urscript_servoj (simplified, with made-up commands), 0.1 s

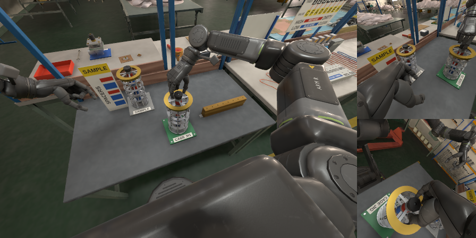R joints 94 49 -93 89 126 -74 -69, 448 -175 299, 0 0 -100, -25 97 0, 29, tips 15 16 124, 15 77 126, 6 44 74, -10 41 66, -22 39 59. L joints 63 53 -46 98 97 -70 16, 483 182 341, -25 -44 -87, -87 50 0, 28, tips 15 -17 124, 15 -77 125, 6 -44 74, -10 -40 66, -22 -39 60. Torso joints 341. Base. Head -21 54. Camera 66 -26 682, 53 -21 -82, -36 -93 0
right: servoj([1.6428, 0.8478, -1.6175, 1.5615, 2.2051, -1.2984, -1.1999])
right: rq_move(177)
right: set_thumb([0.015, 0.016, 0.124])
right: set_index([0.015, 0.077, 0.126])
right: set_middle([0.006, 0.044, 0.074])
right: set_ring([-0.010, 0.041, 0.066])
right: set_little([-0.022, 0.039, 0.059])
left: servoj([1.0910, 0.9303, -0.8087, 1.7029, 1.6891, -1.2238, 0.2725])
left: rq_move(180)
left: set_thumb([0.015, -0.017, 0.124])
left: set_index([0.015, -0.077, 0.125])
left: set_middle([0.006, -0.044, 0.074])
left: set_ring([-0.010, -0.040, 0.066])
left: set_little([-0.022, -0.039, 0.060])
set_torso([0.341])
set_base([0.000, 0.000, 0.0000])
set_head([-0.3668, 0.9495])

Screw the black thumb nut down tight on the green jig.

right: servoj([1.6157, 0.6828, -1.5806, 1.3615, 2.2363, -1.6295, -1.6195])
right: set_thumb([0.014, 0.016, 0.124])
right: set_middle([0.007, 0.043, 0.074])
right: set_ring([-0.010, 0.041, 0.065])
right: set_little([-0.021, 0.039, 0.059])
left: servoj([1.0905, 0.9317, -0.8079, 1.7047, 1.6902, -1.2235, 0.2729])
left: set_index([0.015, -0.076, 0.125])
left: set_little([-0.021, -0.039, 0.060])
set_base([0.000, 0.000, 0.0001])
